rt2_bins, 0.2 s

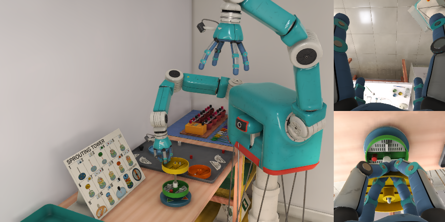R 452 -157 179, -10 4 -99, -99 10 10, 0, tips 0 -6 121, 7 0 123, 0 7 122, -7 0 122. L 395 334 716, 10 0 -100, 0 -100 0, 126, tips 0 73 123, 73 0 123, 0 -73 123, -73 0 123. Base. Camera 839 1264 916, -26 -91 -31, -96 28 -2

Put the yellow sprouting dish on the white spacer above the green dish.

0 128 128 118 128 130 128 254 128 128 128 128 128 128 128 128 128 128 128 128 128 128 128 128 128 128 0 128 128 128 128 128 128 128 128 128 128 128 128 128 128 128
